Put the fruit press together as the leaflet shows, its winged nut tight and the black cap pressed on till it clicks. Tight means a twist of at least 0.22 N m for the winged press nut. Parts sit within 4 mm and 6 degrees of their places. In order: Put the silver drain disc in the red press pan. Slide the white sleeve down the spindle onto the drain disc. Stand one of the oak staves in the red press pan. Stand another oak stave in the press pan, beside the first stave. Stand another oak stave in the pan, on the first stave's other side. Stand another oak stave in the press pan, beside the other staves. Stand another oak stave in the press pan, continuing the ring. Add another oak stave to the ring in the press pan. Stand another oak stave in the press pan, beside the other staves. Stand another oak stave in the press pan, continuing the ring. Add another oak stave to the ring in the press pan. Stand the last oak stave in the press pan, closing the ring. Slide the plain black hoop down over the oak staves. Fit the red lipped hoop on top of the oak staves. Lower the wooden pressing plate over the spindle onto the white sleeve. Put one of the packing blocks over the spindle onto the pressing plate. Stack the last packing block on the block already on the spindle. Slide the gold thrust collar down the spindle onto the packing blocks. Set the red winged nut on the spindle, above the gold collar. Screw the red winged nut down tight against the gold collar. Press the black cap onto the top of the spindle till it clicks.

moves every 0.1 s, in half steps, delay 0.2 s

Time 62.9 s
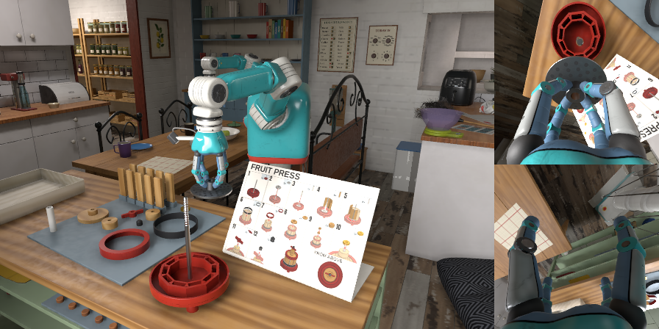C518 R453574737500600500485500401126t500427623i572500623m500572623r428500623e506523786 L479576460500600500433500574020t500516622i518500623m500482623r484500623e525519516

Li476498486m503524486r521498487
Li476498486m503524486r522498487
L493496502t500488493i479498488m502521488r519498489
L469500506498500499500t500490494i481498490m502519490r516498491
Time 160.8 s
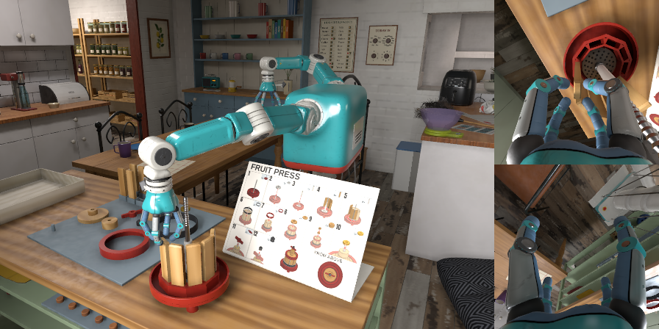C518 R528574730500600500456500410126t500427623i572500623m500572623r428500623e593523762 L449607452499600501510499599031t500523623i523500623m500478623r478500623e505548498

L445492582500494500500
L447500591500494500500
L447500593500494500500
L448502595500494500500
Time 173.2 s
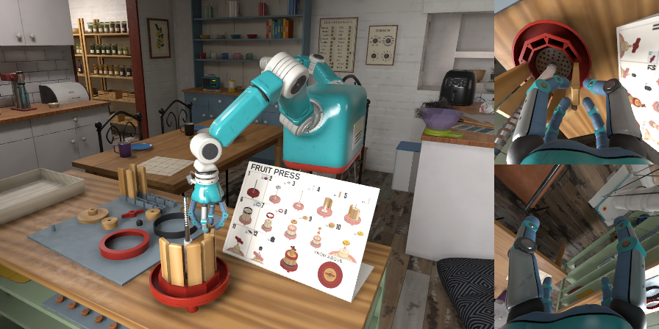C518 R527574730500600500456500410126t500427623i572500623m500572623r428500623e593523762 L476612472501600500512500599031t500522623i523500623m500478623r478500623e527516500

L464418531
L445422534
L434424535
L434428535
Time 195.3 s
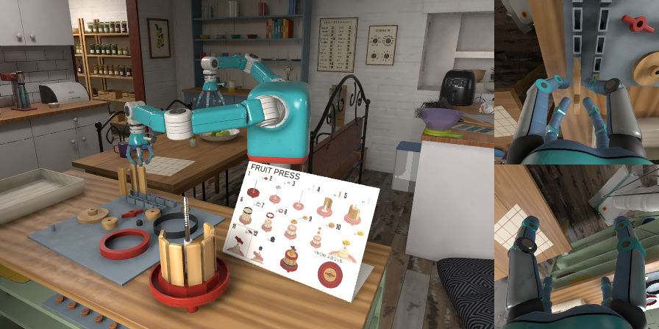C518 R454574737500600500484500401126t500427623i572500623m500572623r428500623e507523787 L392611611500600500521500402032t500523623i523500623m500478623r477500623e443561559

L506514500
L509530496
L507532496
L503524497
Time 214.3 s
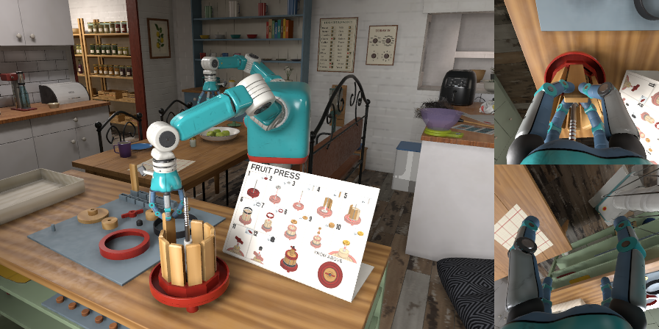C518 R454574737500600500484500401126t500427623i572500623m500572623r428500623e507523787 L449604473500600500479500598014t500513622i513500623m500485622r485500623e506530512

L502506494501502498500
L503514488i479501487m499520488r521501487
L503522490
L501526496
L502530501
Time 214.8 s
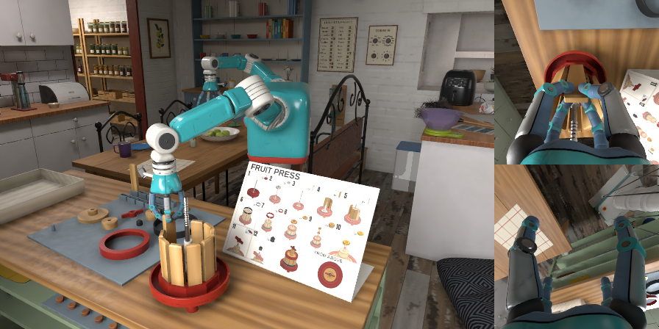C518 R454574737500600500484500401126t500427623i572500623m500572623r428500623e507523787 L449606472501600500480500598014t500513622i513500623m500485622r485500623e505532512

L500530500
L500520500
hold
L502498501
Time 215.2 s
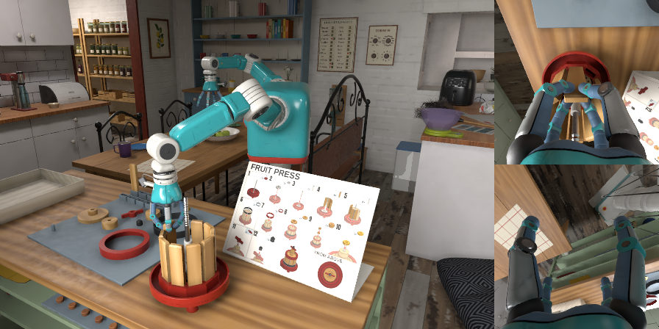C518 R454574737500600500484500401126t500427623i572500623m500572623r428500623e507523787 L449612471501600500480500598014t500513622i513500623m500485622r485500623e504534511

hold
Lt500489494i484501491m499516492r517501491
Lt500496498i494500497m500506497r506500497
Lt500501500i501500500m500499500r499500500
Lt500502500i502500500m500498500r498500500
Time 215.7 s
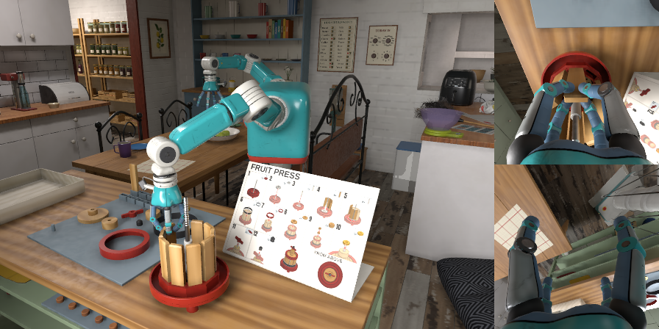C518 R454574737500600500484500401126t500427623i572500623m500572623r428500623e507523787 L449613471501600500480500598016t500514623i514500623m500485623r485500623e504535511

Lt500503500i503500500m500497500r497500500
Lt500504500i504500500m500496500r496500500
Lt500507500i507500500m500494500r494500500
hold
Lm500497500r497500500
Lt500501500
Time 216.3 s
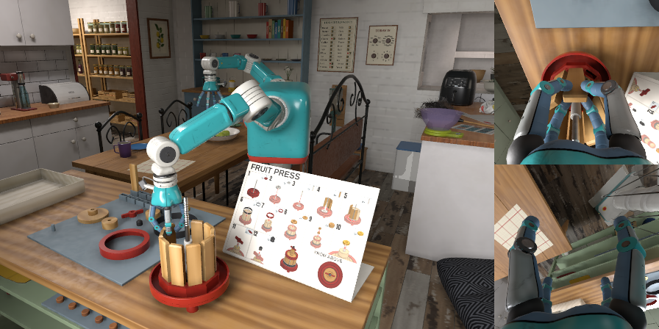C518 R454574737500600500484500401126t500427623i572500623m500572623r428500623e507523787 L449613472501600500480500598026t500519623i519500623m500480623r480500623e504535511

hold
hold
L502494501
L500472500
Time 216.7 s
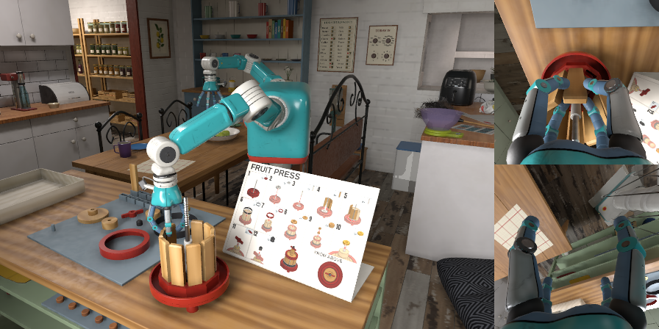C518 R454574737500600500484500401126t500427623i572500623m500572623r428500623e507523787 L449613471501600500480500598032t500523623i523500623m500477623r477500623e504535511

L497450503
L485444523
L474450549
L462470574
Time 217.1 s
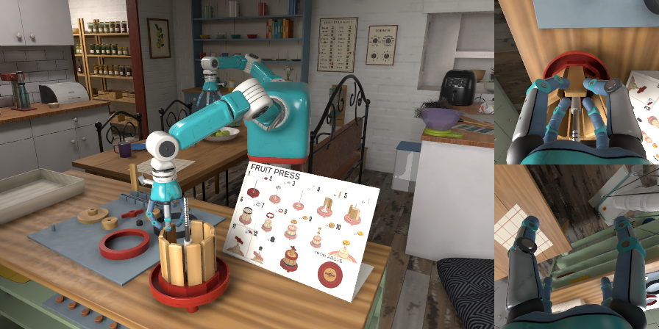C518 R454574737500600500484500401126t500427623i572500623m500572623r428500623e507523787 L449610471501600500480500598032t500523623i523500623m500477623r477500623e505533512

L458490590
L458500598
L458502598
L457502600
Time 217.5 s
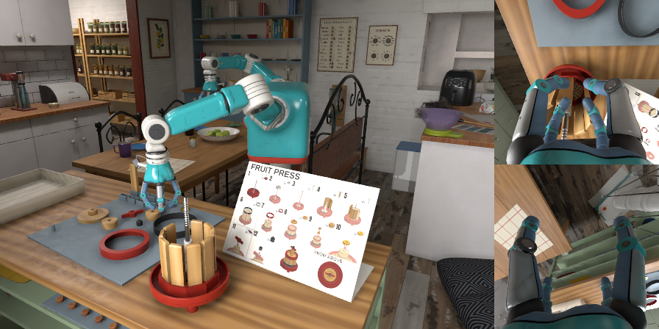C518 R454574737500600500484500401126t500427623i572500623m500572623r428500623e507523787 L441602486501600500480500598032t500523623i523500623m500477623r477500623e506530512

L457502600500498500500
L458500598
L458500598
L458502598502500501500e452526507
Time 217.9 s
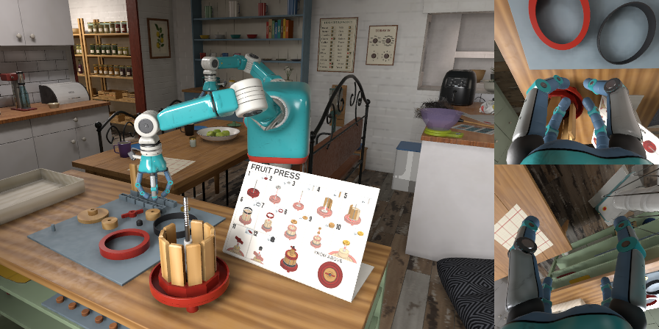C518 R454574737500600500484500401126t500427623i572500623m500572623r428500623e507523787 L433603505501600500480501598032t500523623i523500623m500477623r477500623e501533512

L458502598
L458500596
L460502597
L459500599
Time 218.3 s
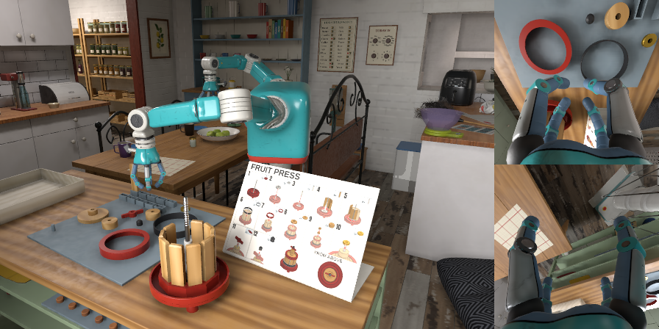C518 R454574737500600500484500401126t500427623i572500623m500572623r428500623e507523787 L422603529501600500480501598032t500523623i523500623m500477623r477500623e491539513

L459502599502498501500
L458502598
L458500598
L458500598
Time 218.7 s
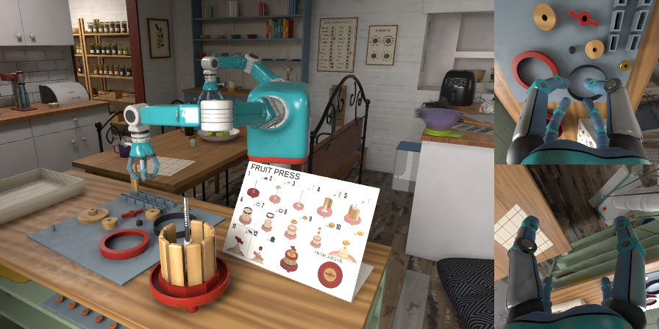C518 R454574737500600500484500401126t500427623i572500623m500572623r428500623e507523787 L412604550501600500479500598032t500523623i523500623m500477623r477500623e477547519

L459502599
L460502597
L459502599
L460500597
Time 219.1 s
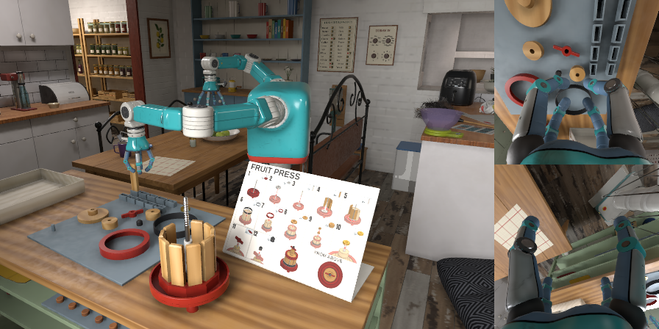C518 R454574737500600500484500401126t500427623i572500623m500572623r428500623e507523787 L402605571501600500479500598032t500523623i523500623m500477623r477500623e462553530

L459500599
L458500598
L458502598
L460502597
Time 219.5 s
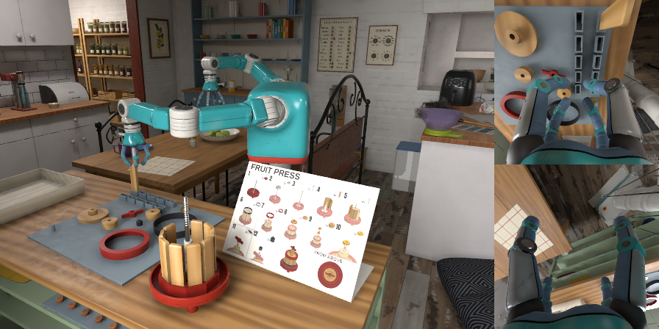C518 R454574737500600500484500401126t500427623i572500623m500572623r428500623e507523787 L393605592501600500479500598032t500523623i523500623m500477623r477500623e449556547

L464506592499498502500
L475520566
L485534537
L494526513
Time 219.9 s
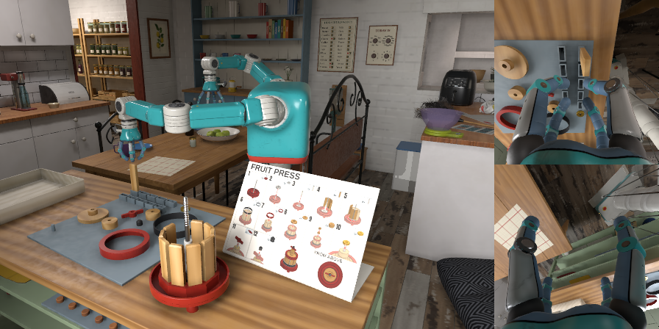C518 R454574737500600500484500401126t500427623i572500623m500572623r428500623e507523787 L384606610501600500479501598032t500523623i523500623m500477623r477500623e441557568

hold
L502498501
hold
hold
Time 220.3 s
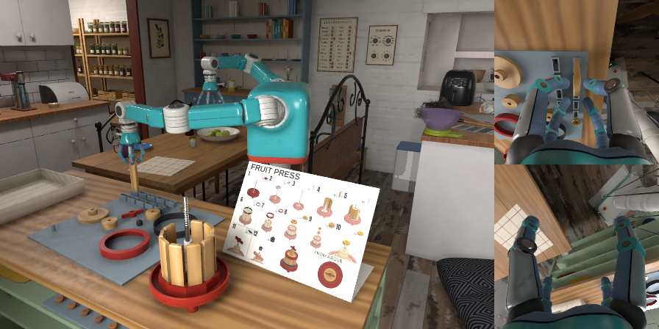C518 R454574737500600500484500401126t500427623i572500623m500572623r428500623e507523787 L381612618501600499478501598032t500523623i523500623m500477623r477500623e439559575

hold
L502512501502502501500
L504526501
L502528501500502500500
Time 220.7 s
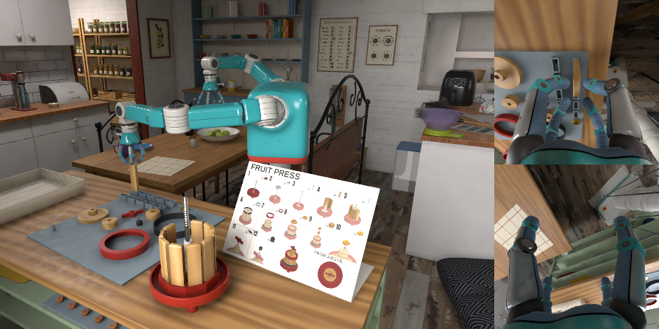C518 R454574737500600500484500401126t500427623i572500623m500572623r428500623e507523787 L381612618500600500478500598032t500523623i523500623m500477623r477500623e439559575

L502520501
L502510501
hold
hold
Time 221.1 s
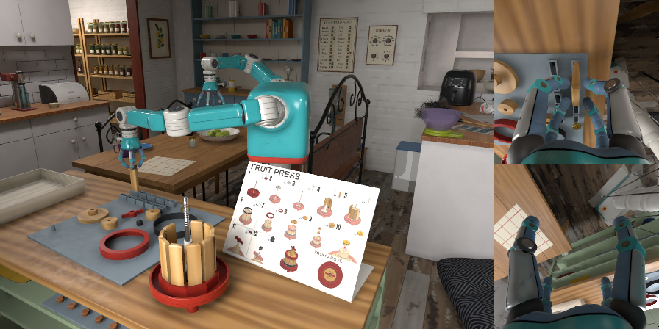C518 R454574737500600500484500401126t500427623i572500623m500572623r428500623e507523787 L381617618500600500480500598032t500523623i523500623m500477623r477500623e440562575

Lt500496500i496500500m500503500r504500500
Li495500500m500504500r505500500
Lt500496500
Lt500496500i495500500m500504500r505500500
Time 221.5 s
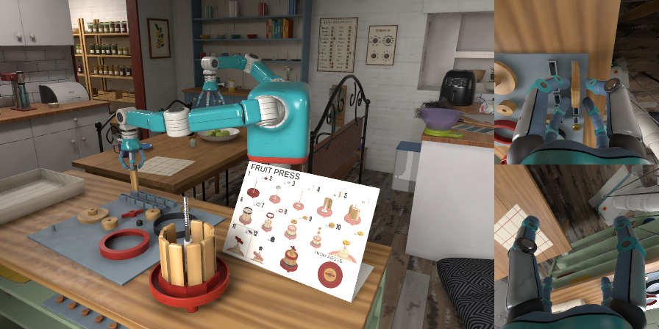C518 R454574737500600500484500401126t500427623i572500623m500572623r428500623e507523787 L381618618500600500480500598031t500522623i522500623m500478623r478500623e440562575

Lt500496500i495500500m500504500r505500500
Lt500496500i495500500m500504500r505500500
Lt500499500i499500500m500505500r505500500
Lt500497498i494500497m500505498r505500497
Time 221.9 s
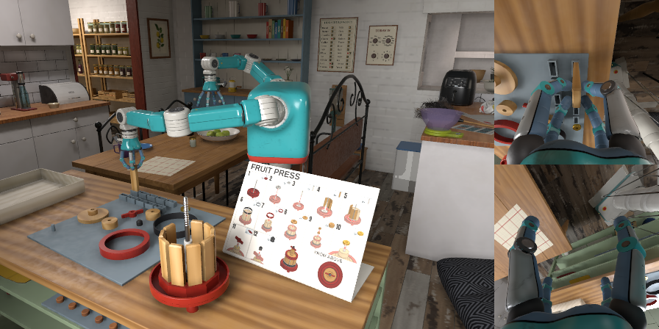C518 R454574737500600500484500401126t500427623i572500623m500572623r428500623e507523787 L381618618500600500480500598021t500517623i517500623m500482623r483500623e440562575

Lt500491495i485500492m500513493r513500492
Lt500485492i478500487m500520488r520500487
Lt500485492i478500487m500521487r521500487
Lm500520488
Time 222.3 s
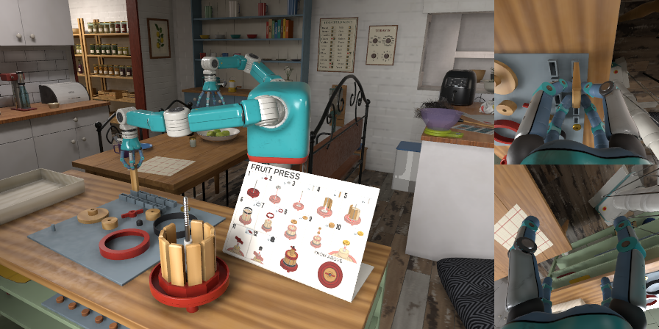C518 R454574737500600500484500401126t500427623i572500623m500572623r428500623e507523787 L381618618500600500480500598017t500515622i515500623m500485622r486500622e440562575

Lt500487493
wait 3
L502492501
L502470501
L504444495
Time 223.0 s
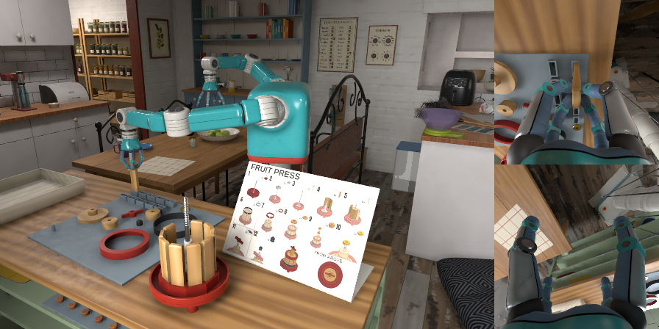C518 R454574737500600500484500401126t500427623i572500623m500572623r428500623e507523787 L381618618500600500480500598015t500514622i514500622m500485622r486500622e440562575

L513432477502496501500
L525436455502492501500
L540458426500486500500
L549480408500482500500
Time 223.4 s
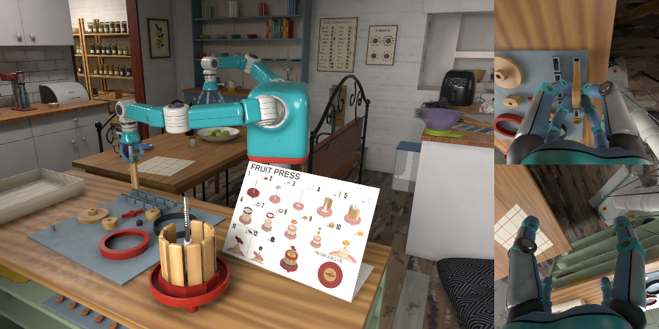C518 R454574737500600500484500401126t500427623i572500623m500572623r428500623e507523787 L381611617500600500479500598015t500514622i514500622m500485622r486500622e440558572

L555490401501480498500
L556490399501480498500
L556490399501480498500
L554492399498480499500
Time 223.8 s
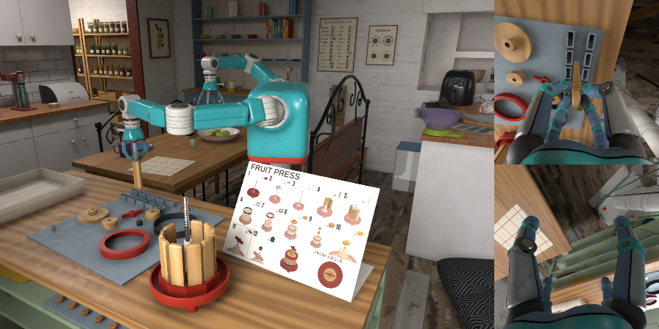C518 R454574737500600500484500401126t500427623i572500623m500572623r428500623e507523787 L392604598500600501467499594015t500514622i514500622m500485622r487500622e447555551

L553492401498482499500
L553490401500482500500
L554490399501480498500
L554490399501480498500
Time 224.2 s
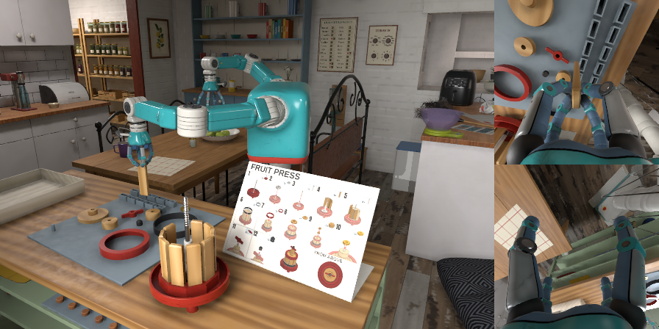C518 R454574737500600500484500401126t500427623i572500623m500572623r428500623e507523787 L402603579500600500455500589015t500514622i514500622m500485622r487500622e460552532

L553492401500480500500
L553492401500482500500
L554490399498482499500
L553490401498480499500
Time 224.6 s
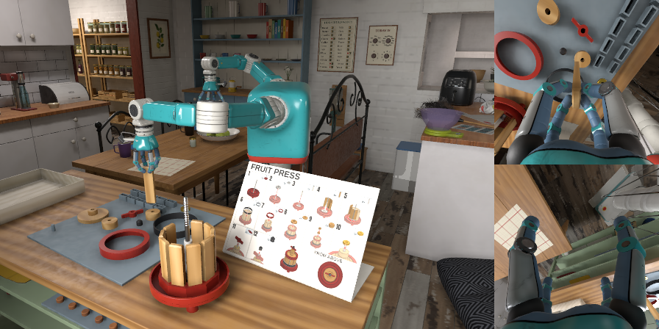C518 R454574737500600500484500401126t500427623i572500623m500572623r428500623e507523787 L415601555500600501441499580015t500514622i514500622m500485622r487500622e478546518

L553492401500480500500
L555492401501482498500
L554490399498480499500
L554490399498480499500
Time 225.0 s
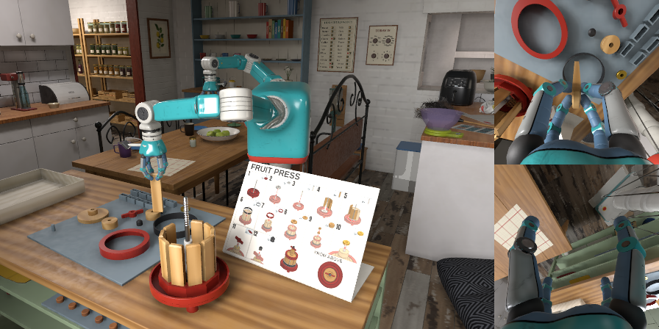C518 R454574737500600500484500401126t500427623i572500623m500572623r428500623e507523787 L425600537500600500431500572015t500514622i514500622m500485622r487500622e495536513

L553492401500482500500
L553492401500482500500i479501488r519501489
L553492401500480500500
L553492401500480500500e530484504
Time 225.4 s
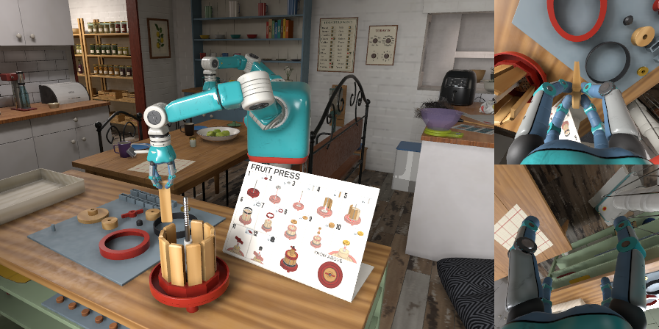C518 R454574737500600500484500401126t500427623i572500623m500572623r428500623e507523787 L439599513500600500420500560015t500514622i514500622m500485622r487500622e508527513

L553492401498480499500e523492500
L552498407498482499500
L539518430498488499500
L522536460500492500500
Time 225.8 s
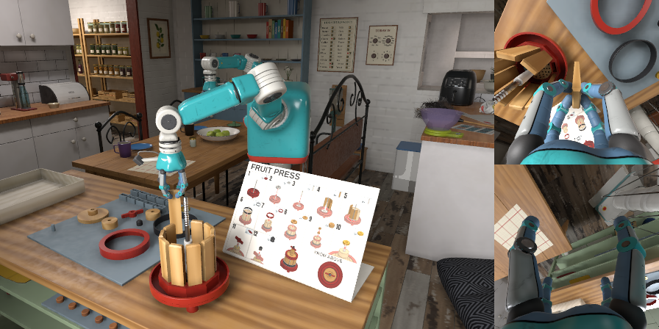C518 R454574737500600500484500401126t500427623i572500623m500572623r428500623e507523787 L450598491500600500412500547015t500514622i514500622m500485622r486500622e515522514

L509528484
hold
hold
L501498502
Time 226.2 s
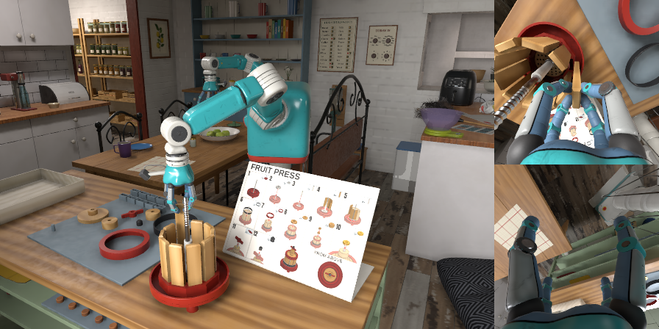C518 R454574737500600500484500401126t500427623i572500623m500572623r428500623e507523787 L456603481500600501409500541015t500514622i514500622m500485622r486500622e515523514

hold
hold
L504504487498498499500
L507510477498496501500
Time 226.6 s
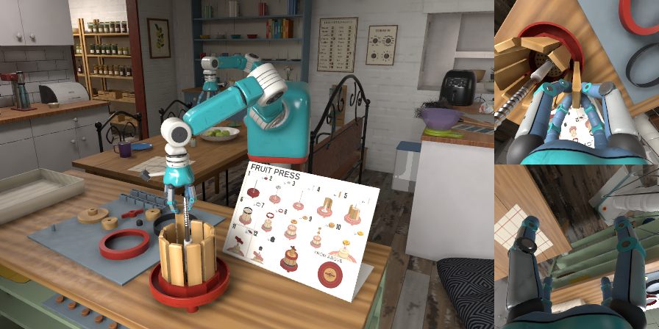C518 R454574737500600500484500401126t500427623i572500623m500572623r428500623e507523787 L456603481500600500409500541015t500514622i514500622m500485622r486500622e515523514

L505514481
L505516491
L502520499
L500524500
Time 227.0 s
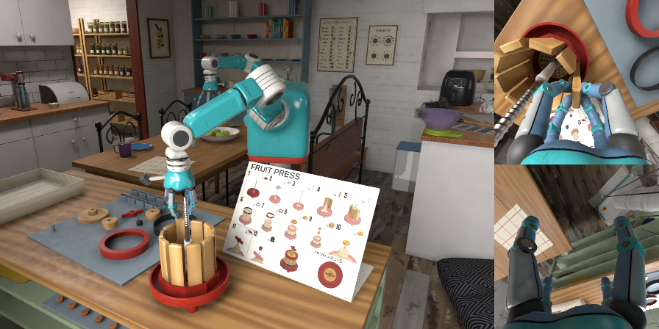C518 R454574737500600500484500401126t500427623i572500623m500572623r428500623e507523787 L456606478500600499408500540015t500514622i514500622m500485622r486500622e514524513

L500530500
L501530498
L502518501i479501487r519501489
hold
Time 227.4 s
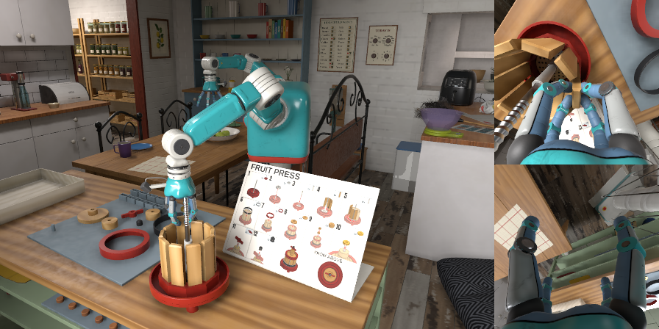C518 R454574737500600500484500401126t500427623i572500623m500572623r428500623e507523787 L457611477500600499408500540015t500514622i514500622m500485622r486500622e512526513

hold
Li479501487r519501489
Lt500490494i484501491m500515491r515501492
Lt500497499i494500498m500505498r505500498
Lt500501500i501500500m500499500r499500500
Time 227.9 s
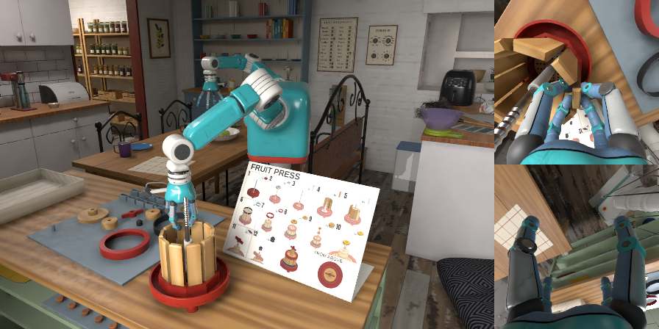C518 R454574737500600500484500401126t500427623i572500623m500572623r428500623e507523787 L457614477500600499408500540015t500514622i514500622m500485622r486500622e511527513

Lt500502500i502500500m500498500r498500500
Lt500503500i503500500m500497500r497500500
Lt500504500i504500500m500496500r496500500
Lt500506500i506500500m500494500r494500500
Lr494500500
Lt500503501m500497501r496500501
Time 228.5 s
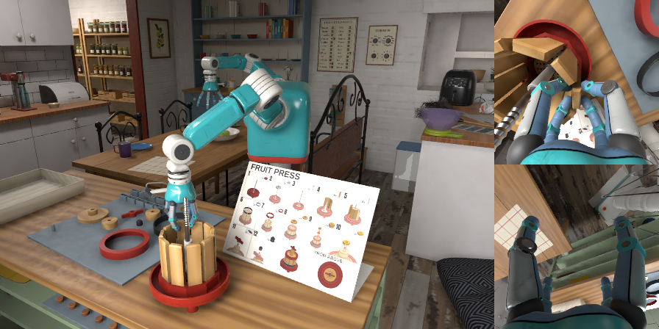C518 R454574737500600500484500401126t500427623i572500623m500572623r428500623e507523787 L457614478500600499408500540023t500518622i518500623m500482622r483500622e511527513

hold
hold
hold
L501494498
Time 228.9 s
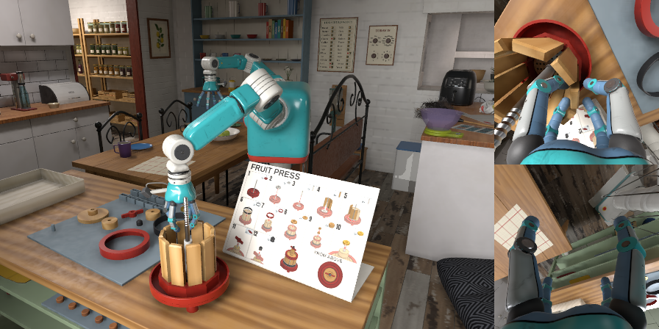C518 R454574737500600500484500401126t500427623i572500623m500572623r428500623e507523787 L457614478500600499408500540032t500523623i522500623m500477623r477500623e511527513

L500472500
L498448506
L493444531498502499500
L487452561496504499500
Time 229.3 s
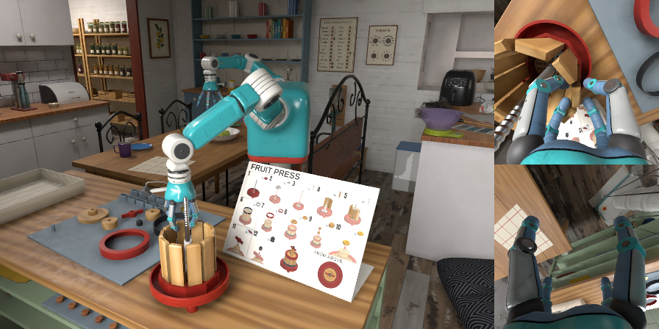C518 R454574737500600500484500401126t500427623i572500623m500572623r428500623e507523787 L456612477500600499408500540032t500523623i522500623m500477623r477500623e512526513

L480472586494504498500
L475494601494506498500
L476514606495506496500
L477526602492506498500
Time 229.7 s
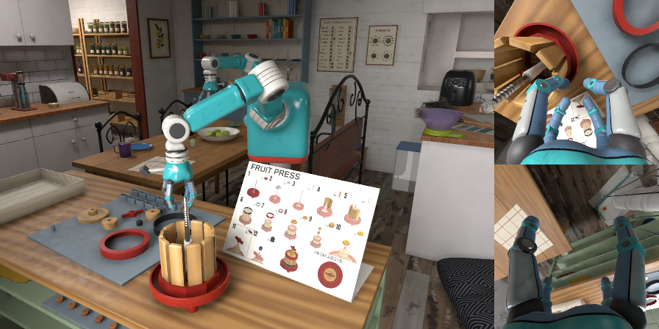C518 R454574737500600500484500401126t500427623i572500623m500572623r428500623e507523787 L453602489500600496409502542032t500523623i523500623m500477623r477500623e516521515

L477536602492508498500
L478542600494508498500
L478544598494506498500
L479544596492506498500
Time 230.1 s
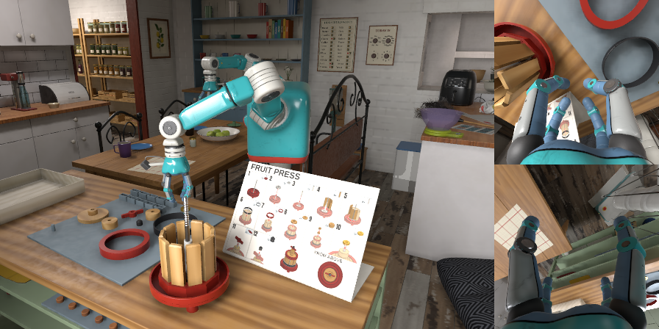C518 R454574737500600500484500401126t500427623i572500623m500572623r428500623e507523787 L448608511502600490412506546032t500523623i523500623m500477623r477500623e512523514

L478546598492506498500
L478544598494506498500
L478544598494506498500e426574506
L479544596492506498500e415576520
